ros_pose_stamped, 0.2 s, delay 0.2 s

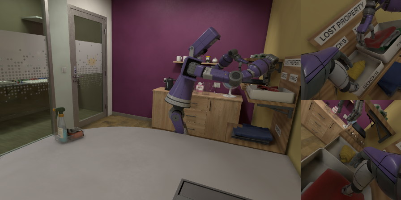R 601 -113 462, 17 9 -98, 23 96 13, 66, tips 14 7 125, 21 87 126, 4 87 125, -13 88 122. L 502 112 529, 15 -10 -98, -82 54 -18, 47, tips 15 -16 124, 21 -78 125, 4 -78 125, -12 -78 122. Base. Camera -84 -1711 617, -15 96 -22, 99 17 4
right_pose: {position: {x: 0.6013, y: -0.1134, z: 0.4622}, orientation: {x: 0.122, y: 0.988, z: 0.054, w: 0.080}}
right_gripper: {position: 0.0657}
right_thumb: {thumb_x: 0.0144, thumb_y: 0.0066, thumb_z: 0.1247}
right_index: {index_x: 0.0210, index_y: 0.0873, index_z: 0.1257}
right_middle: {middle_x: 0.0038, middle_y: 0.0872, middle_z: 0.1254}
right_ring: {ring_x: -0.0128, ring_y: 0.0875, ring_z: 0.1218}
left_pose: {position: {x: 0.5016, y: 0.1119, z: 0.5286}, orientation: {x: -0.472, y: 0.877, z: -0.079, w: 0.043}}
left_gripper: {position: 0.0472}
left_thumb: {thumb_x: 0.0151, thumb_y: -0.0160, thumb_z: 0.1243}
left_index: {index_x: 0.0206, index_y: -0.0781, index_z: 0.1251}
left_middle: {middle_x: 0.0041, middle_y: -0.0781, middle_z: 0.1253}
left_ring: {ring_x: -0.0124, ring_y: -0.0784, ring_z: 0.1218}
base: {forward: 0.0000, left: 0.0000, turn_left: 0.000}

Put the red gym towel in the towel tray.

right_pose: {position: {x: 0.5965, y: -0.1217, z: 0.4944}, orientation: {x: 0.124, y: 0.986, z: 0.064, w: 0.088}}
right_gripper: {position: 0.0653}
right_thumb: {thumb_x: 0.0150, thumb_y: 0.0084, thumb_z: 0.1247}
right_index: {index_x: 0.0209, index_y: 0.0875, index_z: 0.1257}
right_middle: {middle_x: 0.0038, middle_y: 0.0863, middle_z: 0.1254}
right_ring: {ring_x: -0.0128, ring_y: 0.0877, ring_z: 0.1218}
left_pose: {position: {x: 0.5017, y: 0.1119, z: 0.5284}, orientation: {x: -0.472, y: 0.877, z: -0.079, w: 0.042}}
left_gripper: {position: 0.0467}
left_thumb: {thumb_x: 0.0150, thumb_y: -0.0167, thumb_z: 0.1243}
left_index: {index_x: 0.0207, index_y: -0.0787, index_z: 0.1251}
left_middle: {middle_x: 0.0041, middle_y: -0.0789, middle_z: 0.1253}
left_ring: {ring_x: -0.0124, ring_y: -0.0782, ring_z: 0.1218}
base: {forward: -0.0003, left: -0.0001, turn_left: 0.000}
